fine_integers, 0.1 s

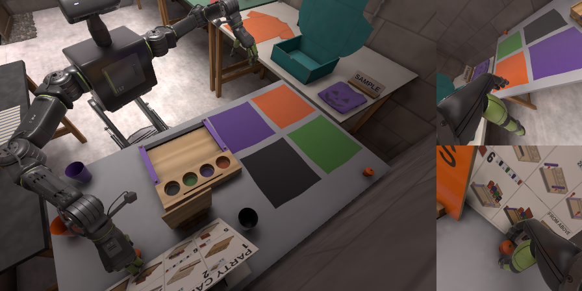R 663 -386 31, 0 -1 -100, 99 -17 0, 50, tips 15 14 124, 24 79 125, 6 80 125, -10 40 67, -21 39 59. L 367 472 165, 0 -1 -100, -100 -9 0, 96, tips 15 12 123, 21 -106 124, 4 -106 125, -13 -107 122, -28 -104 102. Base. Camera 885 -260 725, -37 41 -83, 73 69 1
66277,-38637,3142,23932,20242,-144,4989,1501,1443,12440,2371,7913,12521,622,7950,12502,-991,4014,6650,-2094,3929,5927,36731,47224,16461,23177,-21126,74,9600,1509,1200,12309,2108,-10565,12424,400,-10619,12530,-1252,-10690,12154,-2812,-10437,10222,0,0,0

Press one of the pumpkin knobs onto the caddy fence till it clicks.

66243,-38604,2876,23931,20242,-135,5022,1508,1398,12449,2376,7931,12523,619,7911,12514,-1001,4041,6604,-2133,3906,5934,36739,47230,16455,23179,-21128,76,9600,1509,1200,12309,2108,-10565,12424,401,-10619,12530,-1252,-10690,12154,-2812,-10437,10222,0,0,0
